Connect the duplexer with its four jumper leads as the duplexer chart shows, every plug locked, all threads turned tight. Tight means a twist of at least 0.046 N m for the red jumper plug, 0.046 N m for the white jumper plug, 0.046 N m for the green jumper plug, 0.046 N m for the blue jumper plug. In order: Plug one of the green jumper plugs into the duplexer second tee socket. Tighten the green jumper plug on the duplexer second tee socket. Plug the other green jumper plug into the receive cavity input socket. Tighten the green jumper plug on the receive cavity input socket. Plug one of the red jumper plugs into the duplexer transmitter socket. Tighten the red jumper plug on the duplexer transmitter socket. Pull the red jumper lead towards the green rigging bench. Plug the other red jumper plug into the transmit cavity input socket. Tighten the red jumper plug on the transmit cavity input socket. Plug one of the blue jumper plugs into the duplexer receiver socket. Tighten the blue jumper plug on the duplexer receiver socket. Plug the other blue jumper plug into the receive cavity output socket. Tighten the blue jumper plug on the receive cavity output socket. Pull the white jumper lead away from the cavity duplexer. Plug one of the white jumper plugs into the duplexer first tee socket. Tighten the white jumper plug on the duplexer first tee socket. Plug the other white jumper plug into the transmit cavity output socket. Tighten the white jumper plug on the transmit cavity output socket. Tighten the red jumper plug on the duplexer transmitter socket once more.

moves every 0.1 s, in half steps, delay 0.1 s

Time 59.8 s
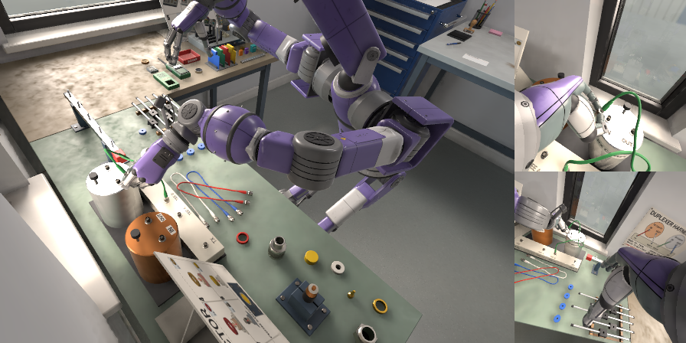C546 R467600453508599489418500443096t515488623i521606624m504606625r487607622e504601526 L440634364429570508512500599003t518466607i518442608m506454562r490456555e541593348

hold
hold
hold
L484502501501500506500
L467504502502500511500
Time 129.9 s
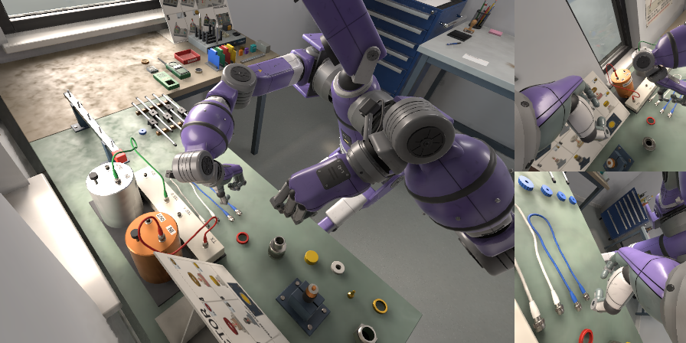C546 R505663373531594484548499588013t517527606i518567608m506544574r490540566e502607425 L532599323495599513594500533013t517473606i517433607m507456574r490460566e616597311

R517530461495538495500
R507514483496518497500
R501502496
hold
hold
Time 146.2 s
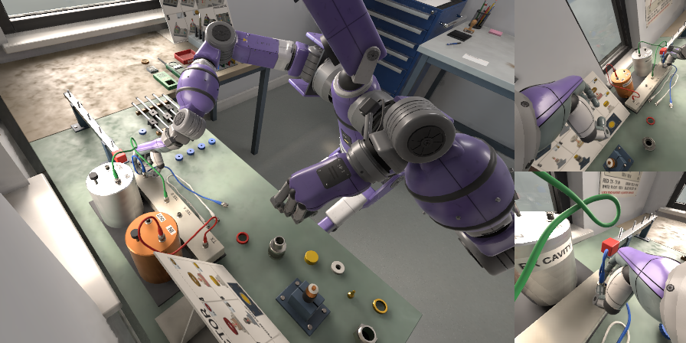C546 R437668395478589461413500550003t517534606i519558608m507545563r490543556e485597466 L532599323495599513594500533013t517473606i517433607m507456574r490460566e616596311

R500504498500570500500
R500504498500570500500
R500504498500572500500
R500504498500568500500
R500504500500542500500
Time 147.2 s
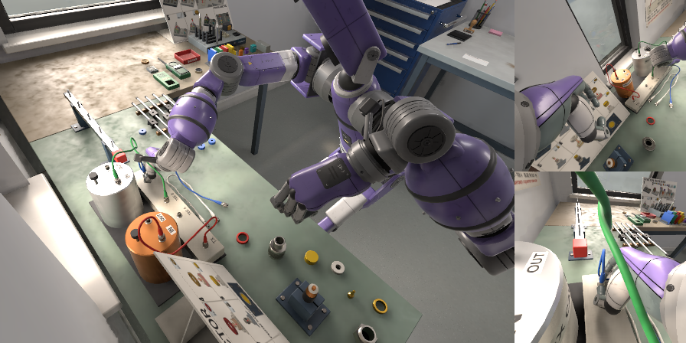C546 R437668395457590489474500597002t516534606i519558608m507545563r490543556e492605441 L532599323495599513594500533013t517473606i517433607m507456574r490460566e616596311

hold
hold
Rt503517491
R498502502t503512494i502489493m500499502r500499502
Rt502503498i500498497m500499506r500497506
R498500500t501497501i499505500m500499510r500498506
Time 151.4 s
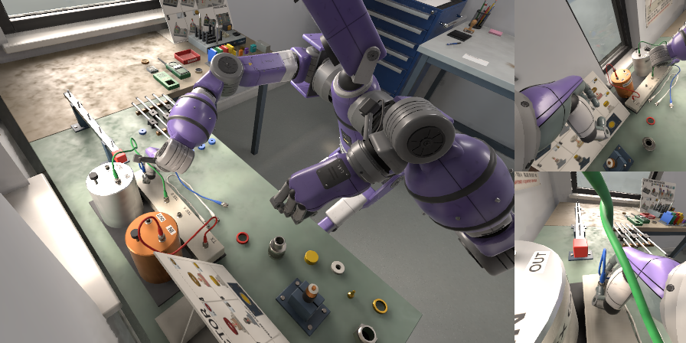C546 R436668395457590489474500597007t517532606i520562608m506545566r490542558e492605441 L532599323495599513594500533013t517473606i517433607m507456574r490460566e616596311

Rt490502500i509497500m500500502
Rt493503500i506496500r500500502
Rt499506499i501493499m500500502
Rt505510497i495490496
Rt508512496i494488495
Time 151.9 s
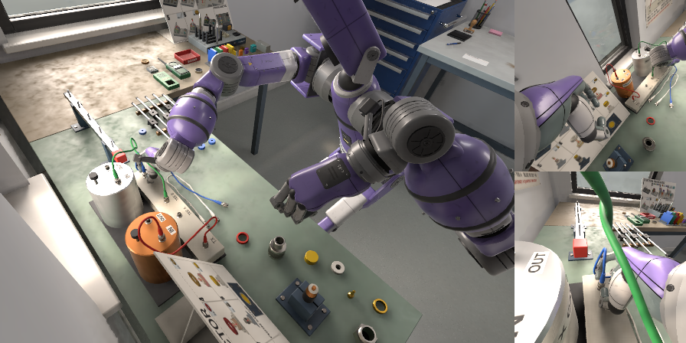C546 R436668395457590489474500597000t508535606i527556608m506545568r490542560e492605442 L532599323495599513594500533013t517473606i517433607m507456574r490460566e616596311

Rt509509497i495491496
Rt509509496i495491495
Rt509509495
Rm500500501r500500501
Rt508510494i494492494
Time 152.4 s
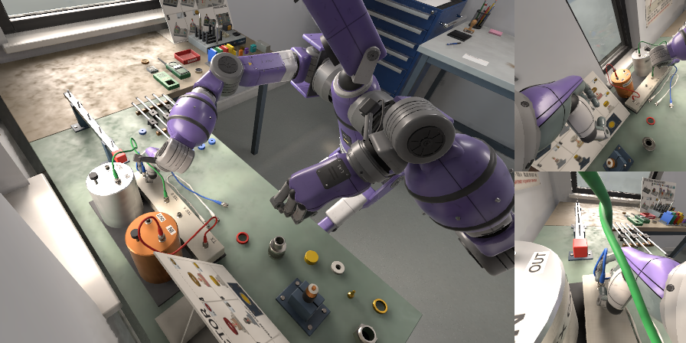C546 R437668395457590488474500597000t512535607i526554608m506545569r490542561e492605442 L532599323495599513594500533013t517473606i517433607m507456574r490460566e616596311

Rt508510494
Rt508511493
Rt508512493i501491494
Ri502490495
Rt503500499i500501500
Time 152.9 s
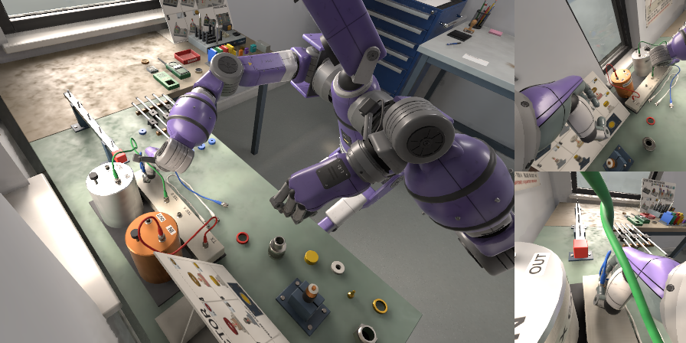C546 R436668395457590489474500597002t517533607i520557608m506545569r490542561e492605441 L532599323495599513594500533013t517473606i517433607m507456574r490460566e616596311

Rt502499499i498505500
Rt502498499
Rt498499499i501504500
Rt493500499i506501500
Rt489501500i509498500
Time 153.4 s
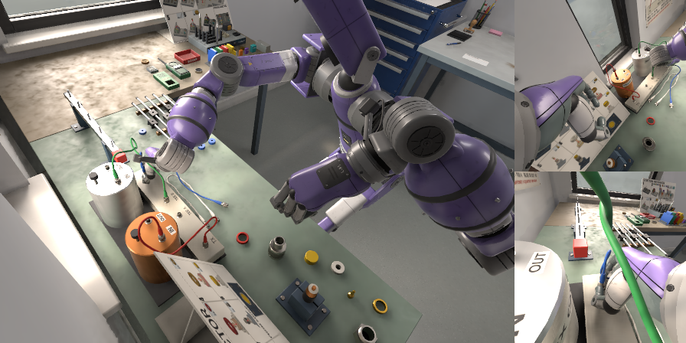C546 R436668395457590489474500597007t516532606i520562608m506545569r490542561e492605441 L532599323495599513594500533013t517473606i517433607m507456574r490460566e616596311

Rt490502500i509496500
Rt496504500i504494499
Rt503508498i498491497
Rt507512496i493488495
Rt509509497
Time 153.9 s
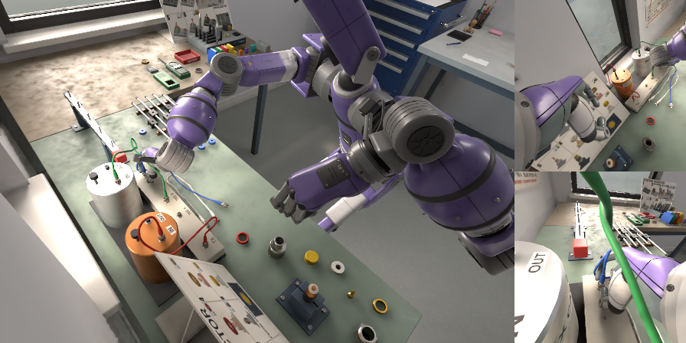C546 R437668395457590488474500597000t509536606i526555607m506545569r490542561e492605441 L532599323495599513594500533013t517473606i517433607m507456574r490460566e616596311

hold
Ri497492496
hold
Rt507509496
hold
Ri497491495
hold
Rt508509495
Rt506511494
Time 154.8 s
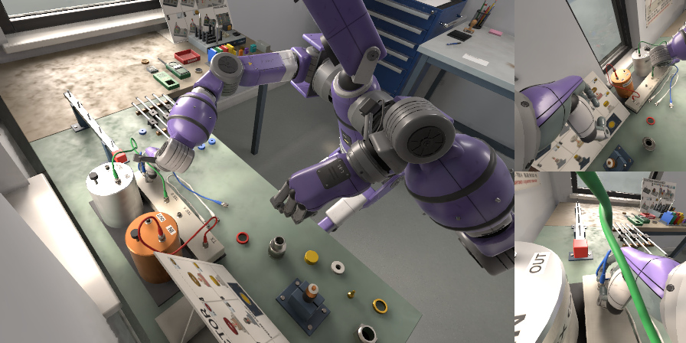C546 R436667395457590488474500596000t512535607i523556609m506545569r490542561e492605442 L532599323495599513594500533013t517473606i517433607m507456574r490460566e616596311

Rt503506496i500495496
Rt500500499i502502499
Rt498498499i503504499
Rt500497500i501505500
Rt503497500i498504500
Rt506498500i495503500
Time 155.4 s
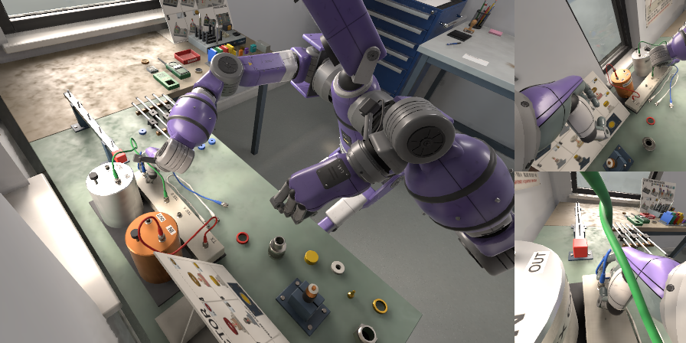C546 R436668395457590489474500597005t511533606i525560608m506545569r490542561e492605442 L532599323495599513594500533013t517473606i517433607m507456574r490460566e616596311

Rt507499500i494502500
Rt499500500i501500500
Rt500499500i500501500m500499503r500499503
Rt501499500i498502500m500499504r500498504
Rm500499504
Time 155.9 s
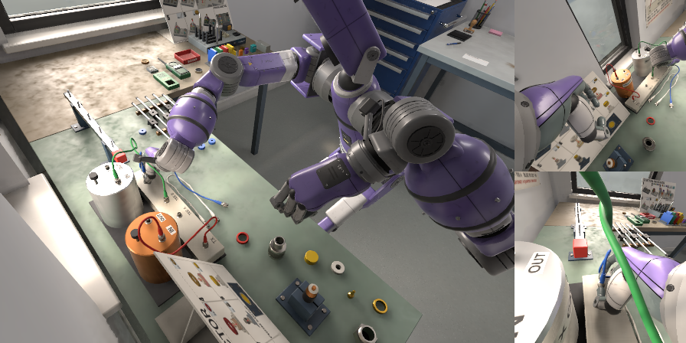C546 R436668395457590489474500597007t515531606i522563608m506544571r490542563e492605442 L532599323495599513594500533013t517473606i517433607m507456574r490460566e616596311

Rr500499502
hold
Ri499500500
R500500500500494500500
R500500502500486500500
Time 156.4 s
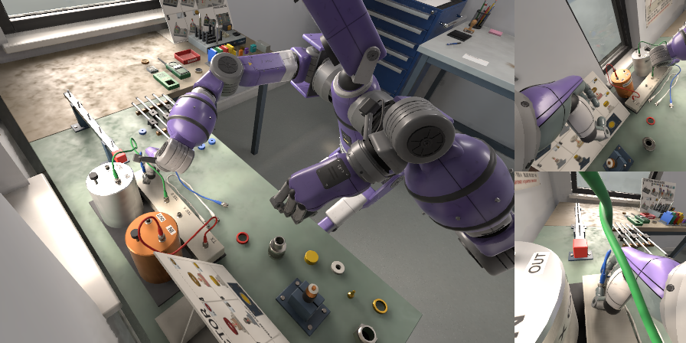C546 R436668395457590488472500596008t517530606i518564608m506544574r490540566e491605442 L532599323495599513594500533013t517473606i517433607m507456574r490460566e616596311

R500500502500482498500
R500500502500478498500
R500502500500484500500
hold
R500500500
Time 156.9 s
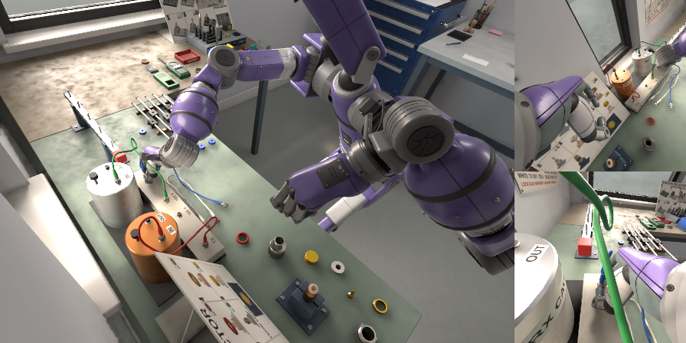C546 R437668395460590482459500591008t517530606i518564608m507544574r490540566e489603447 L532599323495599513594500533013t517473606i517433607m507456574r490460566e616596311

hold
Rt500501500i500498499
Rt500505500i501495500
hold
Rt500501500i500495500
Rt500498500i500495500
Rt501502498i501496498
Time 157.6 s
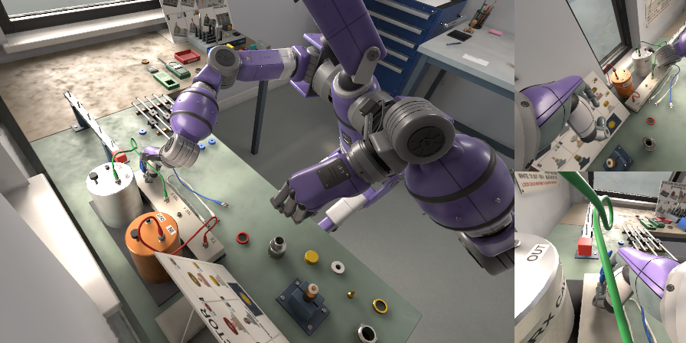C546 R437668395460590482460500591004t517532607i518559608m507544574r490540566e489603447 L532599323495599513594500533013t517473606i517433607m507456574r490460566e616596311

Rt501510495i502490494m500500497r500500498
Rt502518491i503485490r500500497
Rt502518491m500500497
Rm500500497r500500497
Ri503484490m500500497r500500497
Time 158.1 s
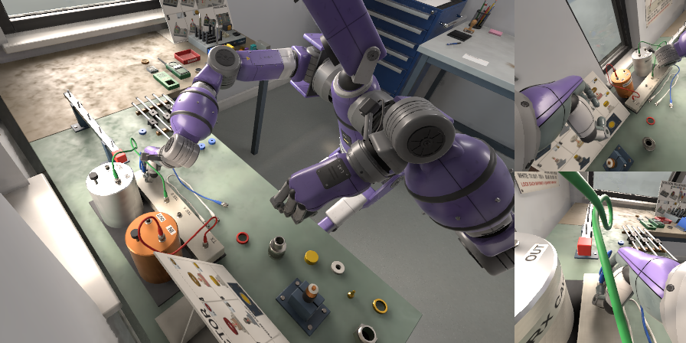C546 R437668395460590482460500591002t518534606i519558608m507544571r490540563e489603447 L532599323495599513594500533013t517473606i517433607m507456574r490460566e616596311

Rm500500497
R498502500498502500500m500500497r500500497
R500504500497520504500
R500504500496540511500m500500497r500501497
R500504498495550515500
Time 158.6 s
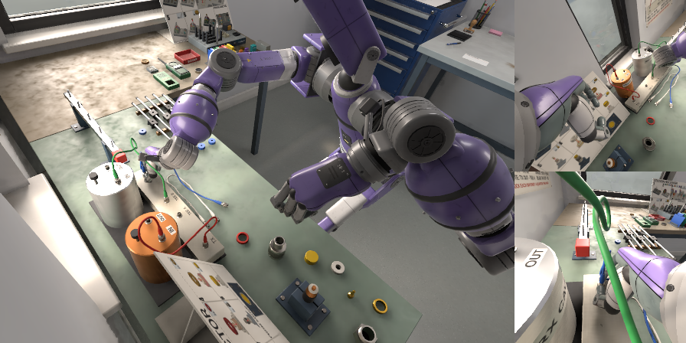C546 R436668395456588486469500595002t516534606i518558608m507544566r490540559e490604445 L532599323495599513594500533013t517473606i517433607m507456574r490460566e616596311

R500506498497552518500
R500506500498536512500t505517491i504483489m500501498r500501499
R502506502499516506500
R502506502
Rt506517491r500501499
